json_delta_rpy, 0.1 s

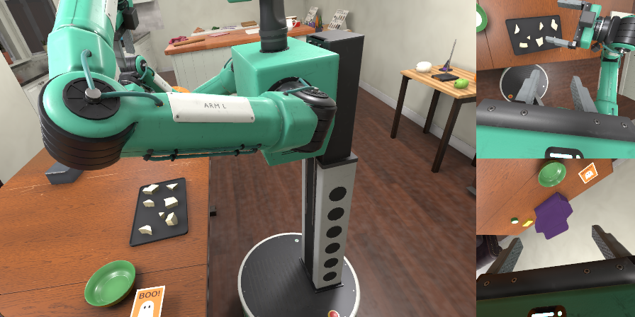R 540 -100 1176, 32 71 -63, -82 54 20, 110. L 435 4 1384, 13 -40 -91, -31 -89 34, 50. Base. Camera 283 739 1489, -10 -84 -54, -97 19 -12

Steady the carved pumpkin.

{"left": {"position": {"x": 13.2, "y": -5.6, "z": -3.9}, "rotation": {"roll": 2.4, "pitch": -4.6, "yaw": 5.0}}}
